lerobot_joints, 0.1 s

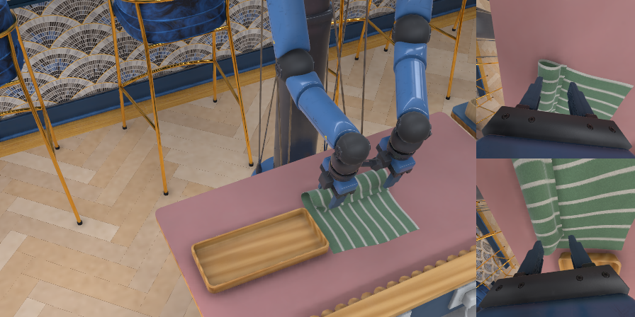R joints 1 21 74 -1 -111 86, 501 -231 68, -27 -1 -96, 96 3 -27, 50. L joints -30 34 52 9 -100 -57, 494 -66 70, -27 -1 -96, 96 3 -27, 50. Torso joints 816. Base. Camera 1365 -815 1201, -67 26 -70, 37 93 -1
{"right_j1.pos": 1.5, "right_j2.pos": 20.6, "right_j3.pos": 74.2, "right_j4.pos": -1.1, "right_j5.pos": -110.7, "right_j6.pos": 86.5, "right_grip.pos": 54, "left_j1.pos": -30.5, "left_j2.pos": 34.4, "left_j3.pos": 52.1, "left_j4.pos": 8.6, "left_j5.pos": -99.8, "left_j6.pos": -57.3, "left_grip.pos": 53, "t1.pos": 816.2, "forward.pos": 0.0, "left.pos": 0.0, "turn_left.pos": 0.0}

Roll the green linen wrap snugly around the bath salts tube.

{"right_j1.pos": 1.2, "right_j2.pos": 16.8, "right_j3.pos": 83.2, "right_j4.pos": -0.8, "right_j5.pos": -110.0, "right_j6.pos": 86.8, "right_grip.pos": 60, "left_j1.pos": -30.5, "left_j2.pos": 29.9, "left_j3.pos": 62.3, "left_j4.pos": 7.8, "left_j5.pos": -101.2, "left_j6.pos": -56.8, "left_grip.pos": 59, "t1.pos": 816.1, "forward.pos": 0.2, "left.pos": 0.1, "turn_left.pos": 0.0}
